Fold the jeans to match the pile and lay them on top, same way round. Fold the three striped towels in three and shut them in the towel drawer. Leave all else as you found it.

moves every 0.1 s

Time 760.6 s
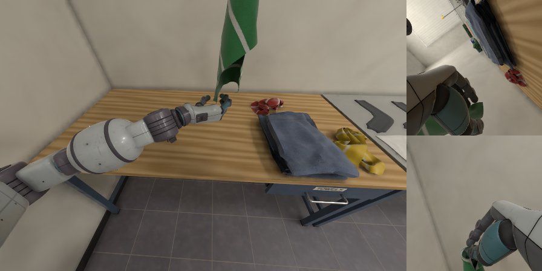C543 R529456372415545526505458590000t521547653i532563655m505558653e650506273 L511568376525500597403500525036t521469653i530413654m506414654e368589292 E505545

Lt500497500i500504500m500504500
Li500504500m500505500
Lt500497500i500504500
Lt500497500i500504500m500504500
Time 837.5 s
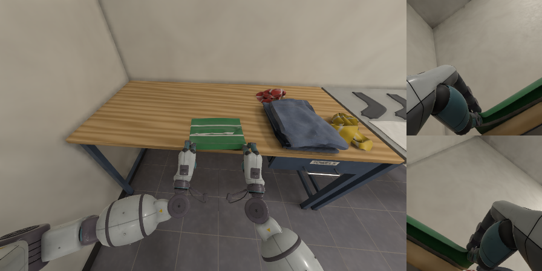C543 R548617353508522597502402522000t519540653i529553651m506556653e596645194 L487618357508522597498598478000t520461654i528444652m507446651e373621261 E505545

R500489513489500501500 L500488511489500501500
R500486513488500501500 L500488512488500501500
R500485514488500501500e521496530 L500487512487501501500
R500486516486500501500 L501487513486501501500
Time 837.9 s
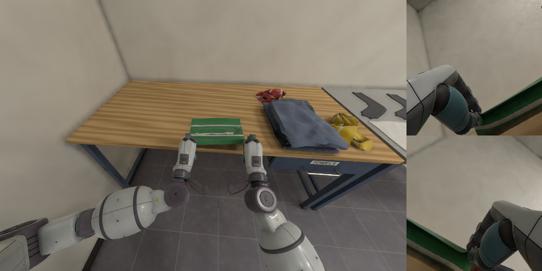C543 R548612359508539592503408539000t519541653i529553652m506556653e593647200 L487613362507540592497592461000t520460654i528443653m507445651e373618264 E505545

R500487517485500502500 L501487514485500502500e499488519
R500488516485499502500 L500488514485500502500e500486521
R500488515485499501500 L499488514485500501500e501486521
R500489515484500501500 L500489514485500501500i500517492
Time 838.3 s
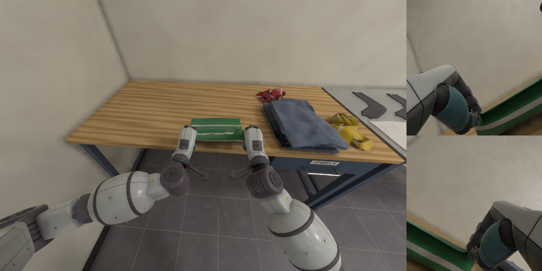C543 R548608366506557582505418557000t519541653i529554652m506556653e608640220 L487609368506558581495581442000t520459653i528442653m507445651e373613272 E505545

R500489515484500501500 L501489513485500501500
R500489515484500501500 L501489513484501501500
R500489514484500501500 L501490513484501501500
R501490514485500502500 L500490513485500502500e506484526
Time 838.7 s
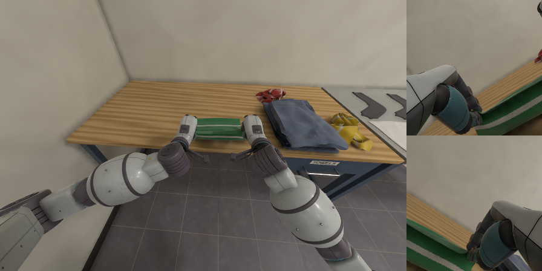C543 R548605371506572569506431572000t518541653i529554652m506557653e613634239 L488606373506573568494568427000t521459653i530442653m507445652e375608282 E505545

R501489514485499502500 L500490513485500502500e507483526
R501489514485499501500 L500490513485500501500e508484525
R501489514485500501500t506530489 L501491512485500501500e510485524
R500491514484500502500 L500492513485500501500
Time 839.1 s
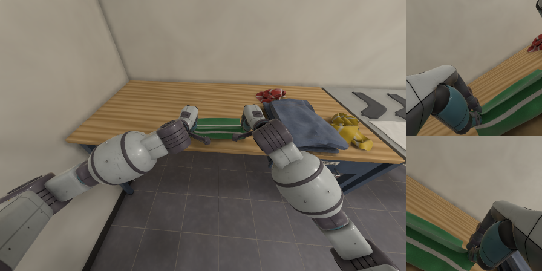C543 R548601377504587549507451587000t519542653i529554652m506557653e612627256 L488602378504587549493549413000t521459653i530442653m507445652e378602292 E505545

R500491514485500502500 L500492513485500501500
R501493514485500501500 L500494513484500502500
R501495515485500501500e496478536 L501495513485500502500
R501496515485500501500e500474535 L501496514485500501500
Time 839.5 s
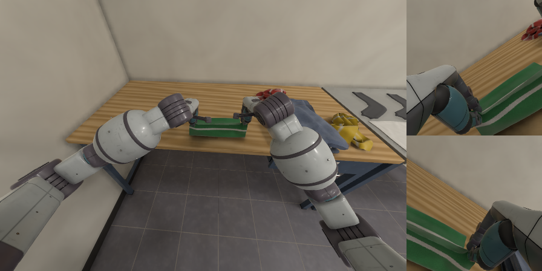C543 R548598382502596529508471595000t519542653i529555652m506557653e609620272 L488600382502596528492528404000t521459653i530442653m507445652e384596301 E505545

R501498515485500501500e496476532 L500498514485500501500
R501499515485500501500e490481530 L501499514485500501500
R500502515485500502500e487484528 L500502515485500501500
R500505516485500502500 L500504515485500501500
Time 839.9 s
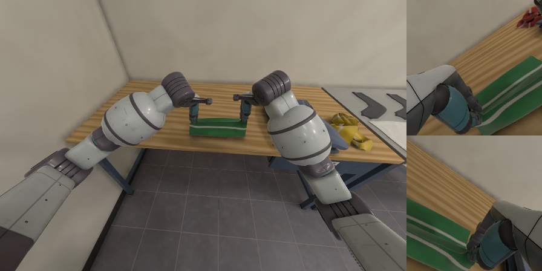C543 R549599387500600507508493599000t519542653i529555652m506557653e606611285 L488600387501600506492506401000t521459653i530442653m507445652e390592309 E505545

R501507516485500501500 L500506515486500501500
R501508516486500501500 L501508514486500501500
R501510516486500501500 L500510515485500502500
R500511516486500501500 L501511515485500502500
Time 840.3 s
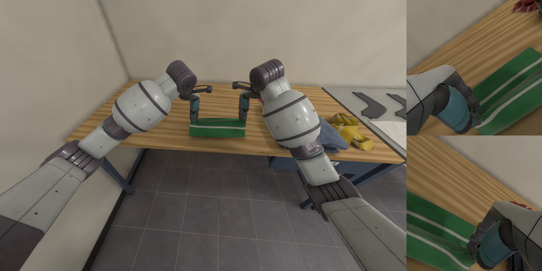C543 R549602393499599485508515599000t519542653i529555652m506557653e600605294 L488604393499599484492484402000t521459653i530442653m507444652e398589315 E505545

R500512516485500501500 L501511516486500501500e519490514
R501513517485500501500 L500512516486500501500
R501512517486500501500 L500512516486500501500
R500512516487500501500 L500512515486500501500
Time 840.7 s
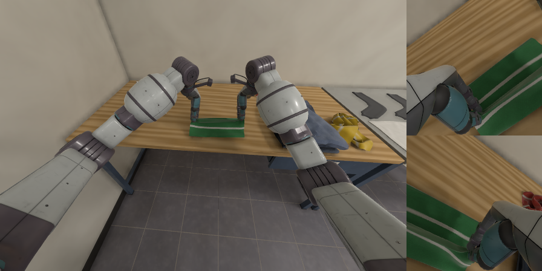C543 R549607398497594466508535594000t519543653i529555652m506558653e593598303 L488608398498594466492466406000t521459653i530442653m507444652e407585320 E505545

R501512516489500501500 L501511515488500501500
R500513517490500501500 L501511516490500501500
R501514517491500501500 L500513516491500501500
R500514518491500500500 L500513517491500501500
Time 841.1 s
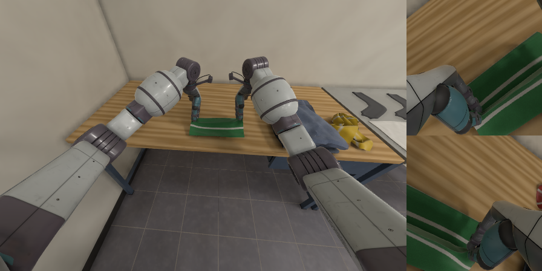C543 R549612405495586449507551586000t519543653i529555652m506558653e585591311 L488613404496586449493449414000t521459653i530442653m507444652e417582325 E505545

R500515518491500500500 L500514517491500501500
R500514517492500501500e486474516 L501512516492500501500
R501512513494500501500e492476513 L501511512494500501500
R502507508496500500500e495482509 L501507508496500501500
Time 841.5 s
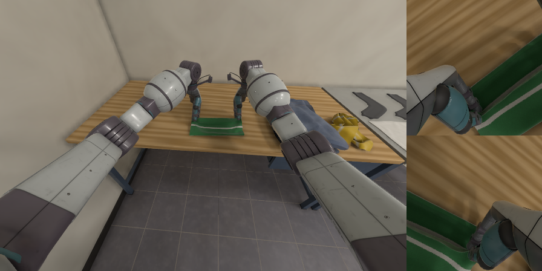C543 R549618412494577437506563577000t519543653i529556653m506558653e579580318 L489619410496577437493437423000t521459653i530442653m507444652e428577329 E505545

R500503503
hold
L499499500
hold
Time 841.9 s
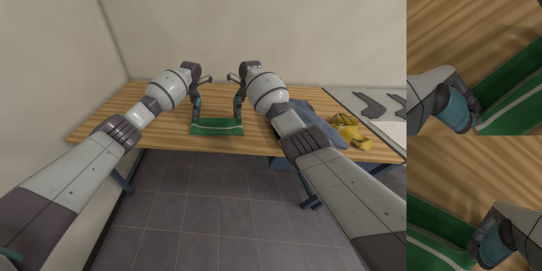C543 R549619413495577436506564576000t519543653i529556653m506558653e578578319 L489619411495577436494436424000t521459653i530442653m507444652e429576330 E505545

hold
hold
hold
R500502502494500500500e492483508 L500502502494500501500
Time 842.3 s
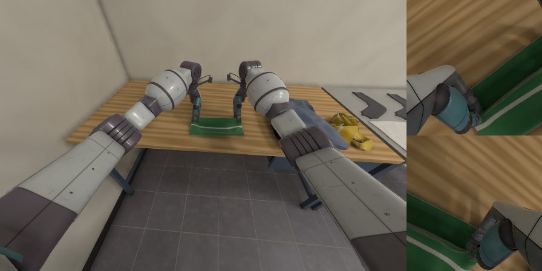C543 R549619413495576435506565576000t519543653i529556653m506558653e578578319 L488619411495576435494435424000t521459653i530442653m507444652e429576330 E505545

R501503504489500501500 L500503504489500501500
R501503505489500501500 L500503505488500501500e529477510
R501503504491500501500 L499503504490500501500e524477508
R500501503492500500500 L500501503492501501500e524478506
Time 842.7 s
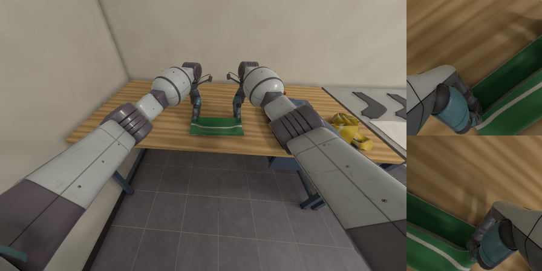C543 R549620413493564424505576564000t519543653i529556653m506558653e567564325 L488620412494564423495423436000t521458653i530442653m507444652e440568334 E505545

R500500501495500500500 L500500501495501501500
hold
hold
hold
